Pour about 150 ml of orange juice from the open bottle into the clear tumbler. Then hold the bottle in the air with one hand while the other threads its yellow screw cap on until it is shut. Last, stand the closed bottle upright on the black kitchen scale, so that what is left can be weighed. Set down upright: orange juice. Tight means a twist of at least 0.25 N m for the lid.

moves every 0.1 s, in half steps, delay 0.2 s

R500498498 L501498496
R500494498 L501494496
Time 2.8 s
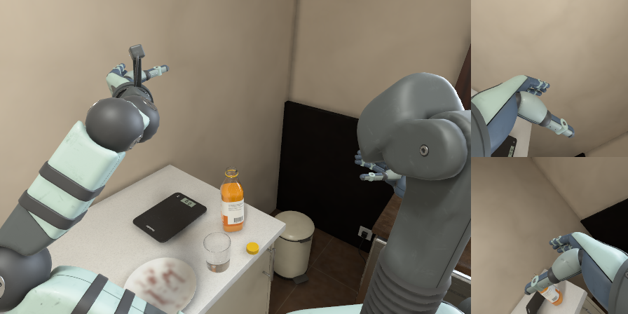C531 R572600406403491524525498597081t513490603i518589604m503590605r489590602e668615329 L451541404532489594594491467081t513510603i518411604m503411605r489410602e427580313

R500480498e500480502 L500480498e500482502
R501462496e500462500 L500462498e500464502
R501448496e500452500 L501450496e500452500
R501446496e500452502 L499448496e502452500
R500452498e500454502 L501450496e502454500
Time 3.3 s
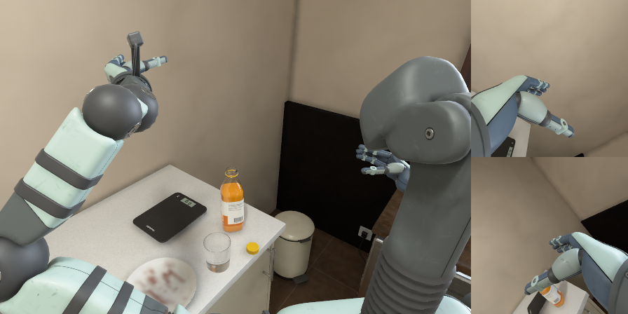C531 R572594406403491524525499597081t513490603i518589604m503590605r489590602e668611329 L451536404532489594594491467081t513510603i518411604m503411605r489410602e427576313

R498464498e500458500 L500462498e498462502
R498480498e500472500 L500482498e496476501
L498496498
hold
hold
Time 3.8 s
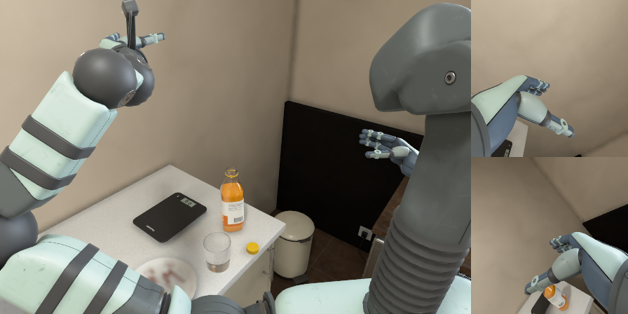C531 R572585406403492524524499597081t513490603i518589604m503590605r489590602e668601329 L451527404532489594594491467081t513510603i518411604m503411605r489410602e427565313

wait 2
Lt500502500i500497499m500499500
Lt500508496i500490495m500494497r500497499
Lt499514492i500486492m500490494r500492496
Lt498516489i500483488m500483489r500484489
Lt500513490i500486490m500488491r500483488
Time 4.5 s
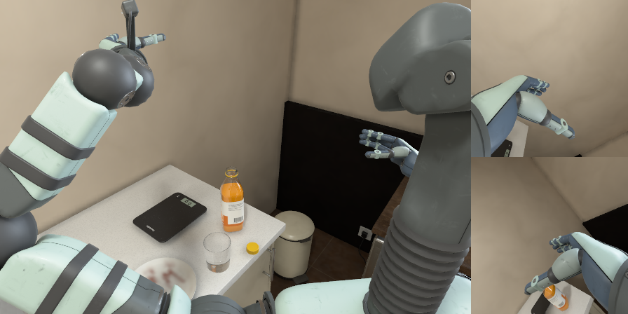C531 R572585406403491524525499597081t513490603i518589604m503590605r489590602e668601329 L451527404532489594594491467081t512513602i518408603m503409605r489409602e427565313

Lt500508493i500490492m500491493
Li500498496m500494495r500493494
Lt501502498i500496495
hold
hold
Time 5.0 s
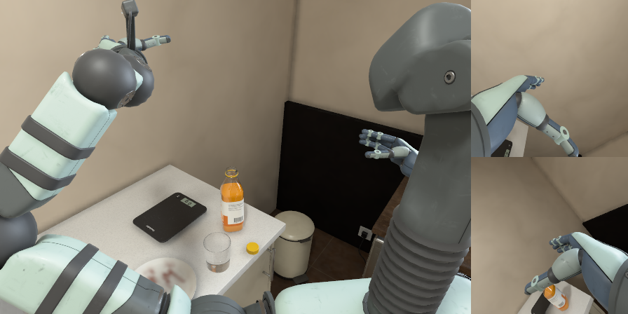C531 R572585406403491524525499597081t513490603i518589604m503590605r489590602e668601329 L451527404532489594594491467081t512530590i517392594m503392593r489390589e427565313

hold
Ri501500500r500487501
Ri502500500m501500500r500463494
Rm502500500r502447471
Rr502459456
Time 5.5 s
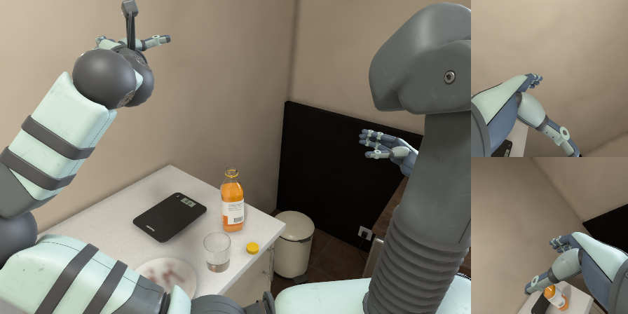C531 R572585406403491524525499597081t513490603i518589604m503590605r489587603e668601329 L451527404532489594594491467081t513531589i518390590m503389591r489389587e427565313

Rr502483463
Rr501497482
Rr500499494
Rt500501500i500496501m500499500r500499496
R498502498502498498500t500504501i500493501m500496500r500500497 L502508500500502502500
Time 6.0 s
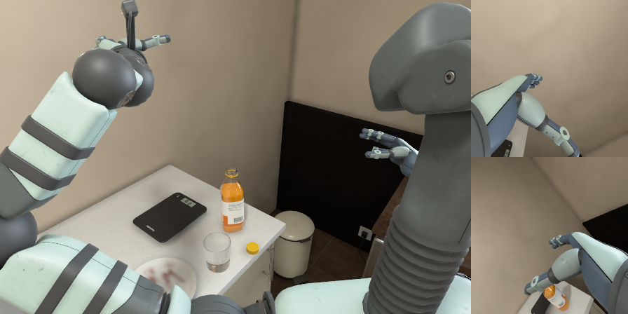C531 R572585406403491524525499597081t513489603i520589604m505590605r492534559e668601329 L451527404532489594594491467081t513531589i518390590m503389591r489389587e427565313

R494506497505496495500t500507501i500490501m500492500 L503520505500506502500
R488512498510494490500t500510501i500490500m500490500 L501540514497514504500
R482514501513492484500t500511500i500496500m500489500 L502558521497520508500
R475520502518488479500t500505500i500496500m500495500 L503576529494526509500
R471524501521486475500t500504500i500497500m500495500 L504588535494530511500
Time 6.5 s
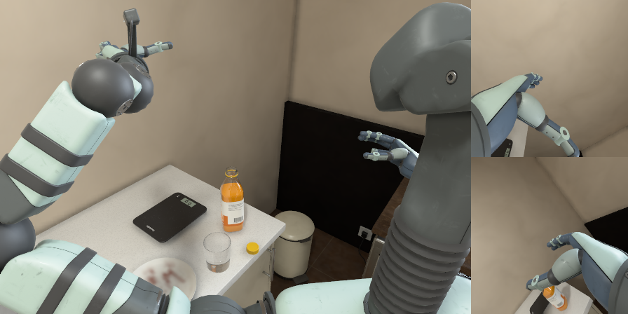C531 R571587406403494522522494597071t513497604i520578606m505582605r492534555e668600330 L452531406536490593593492463081t513531589i518390590m503389591r489389587e425569313

R470526498523486474500t500507500i500496500m500497500 L507596538494532513500
R470526498523484474500t500501500i501500500m500499500 L510596536494532513500
R471526501523484476500t500503500i500499500m500499500 L510596536494532511500
R471526501521486475500t500499500i501500500 L510596536494532511500
R472526499521486473500i500499500e482466531 L509596538494532513500
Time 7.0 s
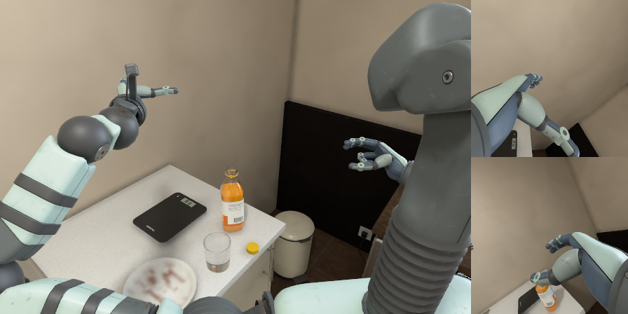C531 R563594406401513510506473596055t513506605i520573605m505574605r492534555e666596336 L454554415559501581581499441081t513531589i518390590m503389591r489389587e418586309

R470526498523484474500i500501500e479470535 L509594538494532513500
R470526498523484476500i499500500e479472535 L509594538494532511500
R469528500521486475500e477478536 L509594538494532511500
R471526501521486473500e475474534 L509594538494532511500
R470526498521484473500 L511594539494532513500
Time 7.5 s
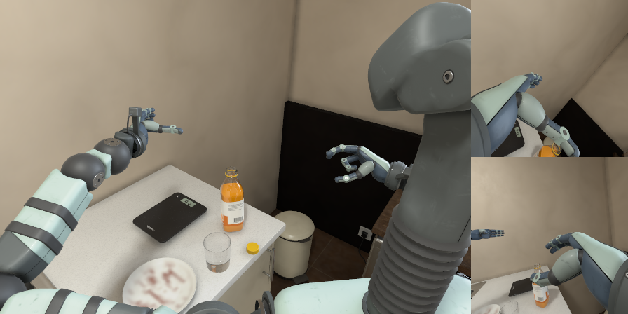C531 R556602406406534501485456588056t513506605i520574605m505574605r492534555e661588344 L457580425579512560560502420081t513531589i518390590m503389591r489389587e417594310

R470526498523484474500 L511594539494532513500
R470528498523486476500i501500500 L511594539494532511500
R470526498523486476500 L511594539494530511500
R470526497521484473500 L513596537494530511500
R470526498521484473500 L516596533497526506500
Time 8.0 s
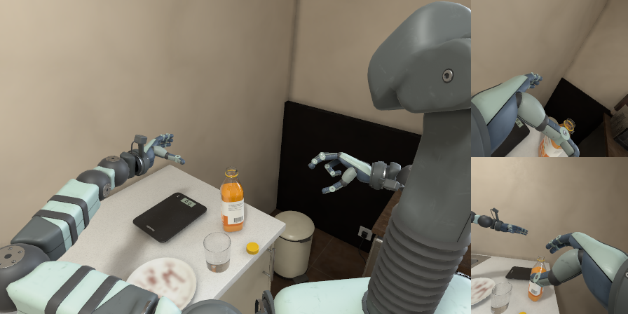C531 R548610407417555498462446575056t513505605i520574605m505574605r492534555e655582353 L459606435591525534534502406081t513531589i518390590m503389591r489389587e419594323

R468526498523486474500 L519598528498520498500
R468526496523486476500 L523600518500514490500
R468526496523484476500 L527600509501508482500
R468528496521484473500 L530600503502502476500
R468528496521486473500 L530600502503500472500
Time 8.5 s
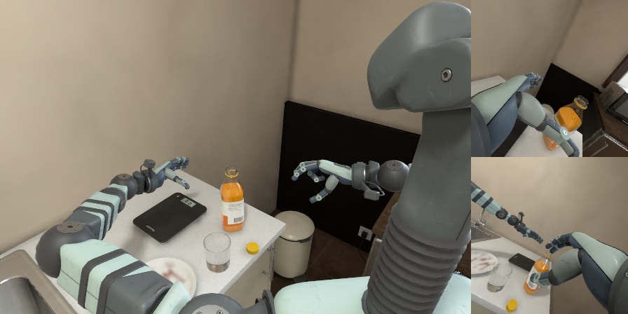C531 R540618407432574500439444557056t513505605i520574605m505574605r492534555e645575360 L464632444595527513513500401081t513531589i518390590m503389591r489389587e427603342

R468528496523486474500 L528594501503500474500
R470528497523486476500 L527584499502500478500
R470528497523484476500 L521562498503498482500
R470528497523484474500 L515540497502498488500
R468526496523484474500 L509518498
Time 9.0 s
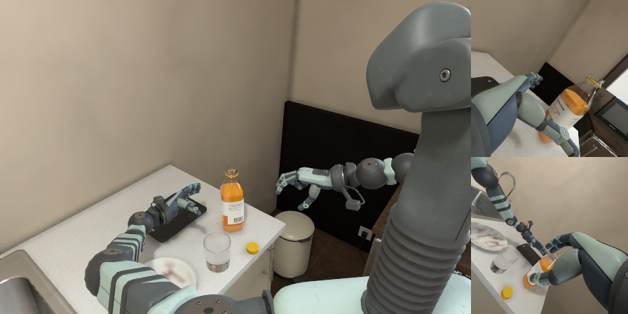C531 R532626407451587508420452536056t513505605i520574605m505574605r492534555e633568367 L471656445599506511511500401081t513531589i518390590m503389591r489389587e438628350

R469528494521486473500 L505504497500500498500
R468532496519486475500
R469538500515486476500
R470550509506488477500
R473564515498492477500
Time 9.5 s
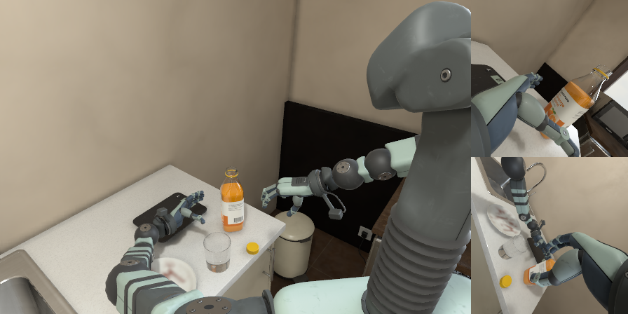C531 R524634407471593520407467516056t513505605i520574605m505574605r492534555e617561371 L472662445599500512512500401081t513531589i518390590m503389591r489389587e444636351

R473578524488496477500
R474590530480498478500
R476588530477500480500
R479576525479500482500
R485556517484500487500
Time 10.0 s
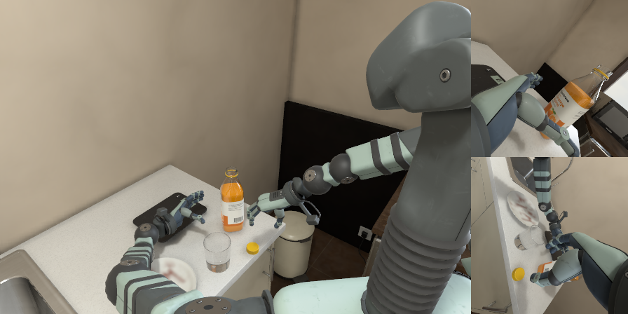C531 R516652413489599513401488510056t513505605i520574605m505574605r492534555e598567378 L472662445599500512512500401081t513531589i518390590m503389591r489389587e443635351

R492538511489500492500
R499518504
hold
R502498498
hold
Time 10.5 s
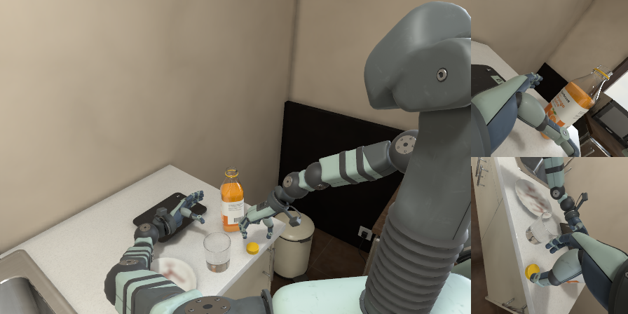C531 R513666417500600500401500511056t513505605i520574605m505574605r492534555e586578383 L472662445599500512512500401081t513531589i518390590m503389591r489389587e443635351

L503498496
hold
hold
R505496497 L505494493
hold
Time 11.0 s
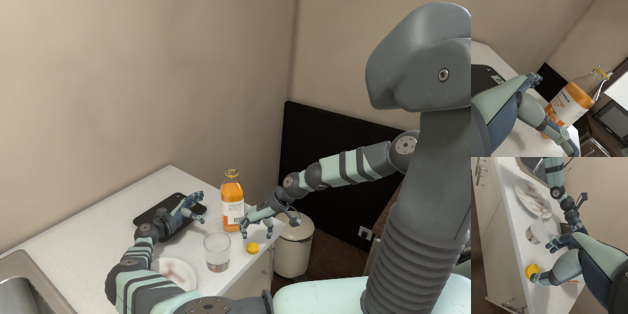C531 R513666417500600500401500511056t513505605i520574605m505574605r492534555e586578383 L472662445599500512512500401081t513531589i518390590m503389591r489389587e443635351

R505498497
L505498497
hold
hold
R500504500 L508502499500498500500
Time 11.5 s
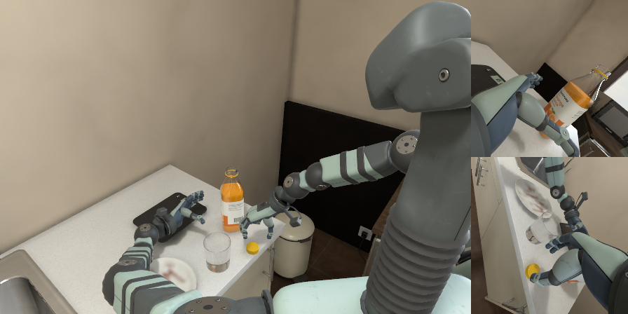C531 R513666417500600500401500511056t513505605i520574605m505574605r492534555e587578383 L472662445599500512512500401081t513531589i518390590m503389591r489389587e443635350

R499510504 L513506505500496500500
R498520512 L522512514500494500500
R495528515 L529516522500492500500
R492536521 L538520523500492502500
R492540523500500500500 L545516522500492502500
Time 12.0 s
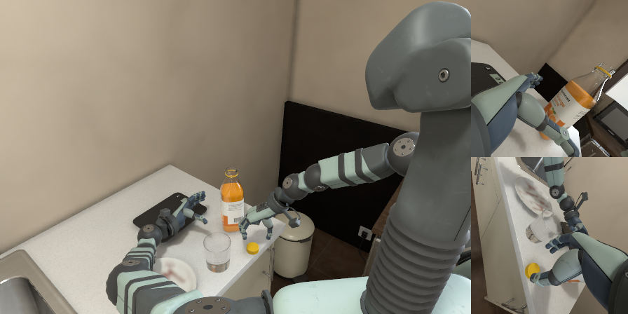C531 R512668418500600500401500511056t513505605i520574605m505574605r492534555e586580383 L474664446599500515515500401081t513531589i518390590m503389591r489389587e445636351

R492542521 L550510517500494500500
R495540517 L553504512
R496536511 L551500507
R499530506 L544496506
R502524502 L534496504
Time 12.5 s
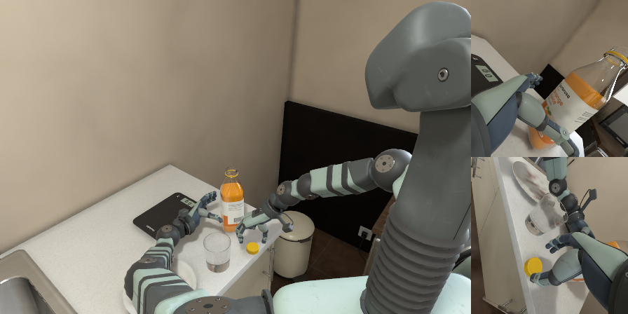C531 R510679424500600500401500511056t513505605i520574605m505574605r492534555e580591385 L485668453598500520520500402081t513531589i518390590m503389591r489389587e451639355

R502520498 L526496501
R503514496 L518496499
R500508498 L513496498
hold
hold
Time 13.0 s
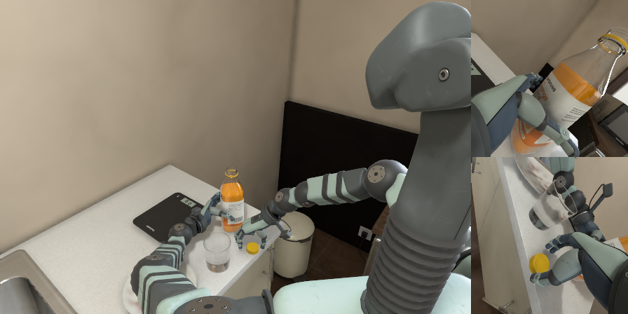C531 R510686425500600500401500511056t513505605i520574605m505574605r492534555e578597385 L493668454598500520520500402081t513531589i518390590m503389591r489389587e454639357

hold
Lt500498502i500504503m500502502r500502502
R505502497 Lt500496504i500507505m500505504r500505505
R505504497 Lt500496504i500507505m500505504r500505504
R502506498 Lt500497503i500506504m500505504r500506504
R502506498 Lt500498502i500505504m500505504r500506504
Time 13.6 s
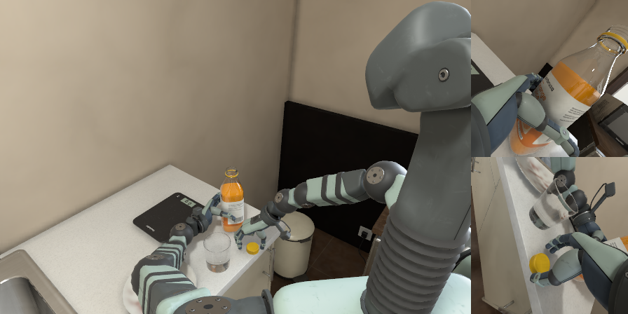C531 R509686425500600500401500511056t513505605i520574605m505574605r492534555e578598385 L494668455598500520520500402081t513530591i517393593m503391593r489390589e454639357

R503508496 Lt500498501i500504503m500505504
R503506496 Lt500498501i500505503m500505503r500504503
R502506498 Lt500496502i500506504m500506504r500504503
R502508498 Lt500496502m500505503r500504503
R503498496 Lt500496503i500505503m500505503r500505503
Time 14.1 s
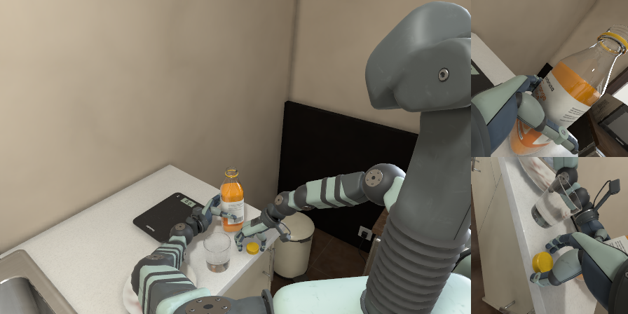C531 R509688425500600500401500511056t513505605i520574605m505574605r492534555e578599385 L494668455598500520520500402081t513526594i517401598m503399599r489398595e454639357

Ri499500500 Lt500496503i500506503m500505503r500505503
R502498498 Lt500496503i500506503m500505503r500505503
Lt500496502i500505502m500505502r500504503
Lt500496502i500504502m500505502r500505502
Lt500495502i500503501m500505501r500506502
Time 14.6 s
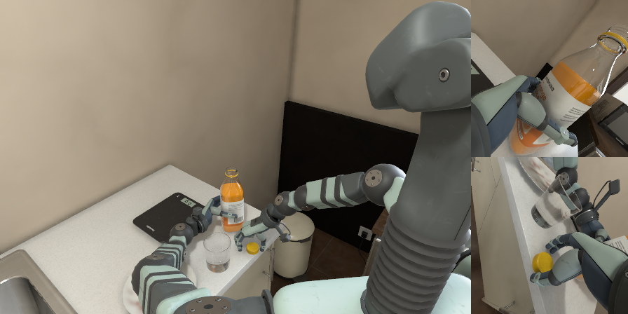C531 R509688425500600500401500511055t513505605i520573605m505573605r492534555e578599385 L494668455598500520520500402081t513519599i517409603m503407604r490406600e454639357

Lt500496503i500503501m500504501r500506501
R502496498 Lt500495503i500505501m500505500
Lt500495502i500506500m500505500r500505500
R502496498 Lt500499500m500504500r500505500
Li500498500m500505500
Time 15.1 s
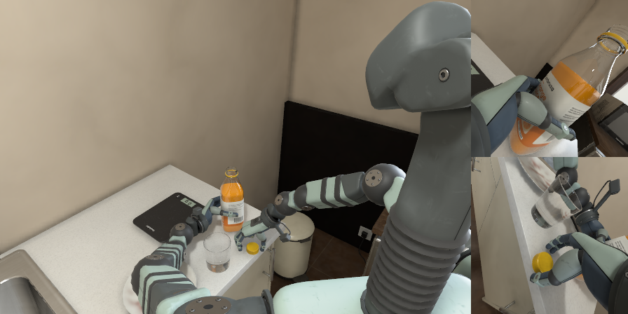C531 R509688425500600500401500511056t513505605i519573605m505574605r492534555e578599385 L494668454598500520520500402081t513514602i517415605m503414606r490413602e454639357

Lm500505500r500505500
Lm500505500r500505500
Lt500496502m500499500
Lt500477506i500512502m500503500r500502500
Lt501460505i500521502m500508499r500504500
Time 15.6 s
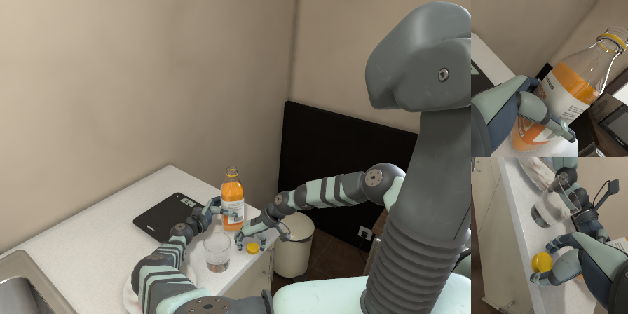C531 R509688425500600500401500511056t513505605i519573605m505574605r492534555e578599385 L494668455598500520520500402081t512515601i517414605m504421605r490421602e454639357

L505496497t502450500i500528501m500513499r500507500
L505496497m500514498r500510500
Lm500514499r500511500
hold
R503498496
Rt500503500i500497500m500497500 Lr501507500
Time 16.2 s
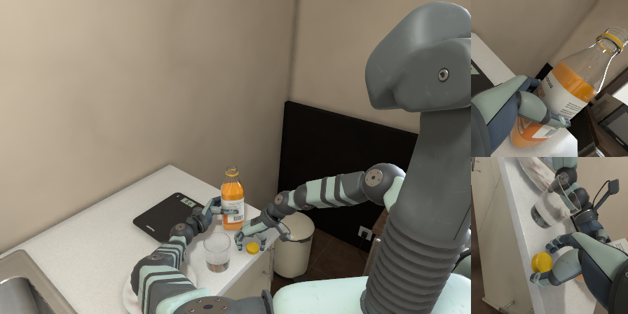C531 R509688425500600500401500511056t513505605i519573605m505574605r492534555e578599385 L494668454598500520520500402061t513498606i518424607m503424605r489424602e454639357

Rt500505500i500496500m500495500
Ri500496500m500495500
Rt500505500i500495500m500495500
Rt500504500i500495500m500495500
Rt500504500i500495500m500495500
Rt500504500i500495500m500495500
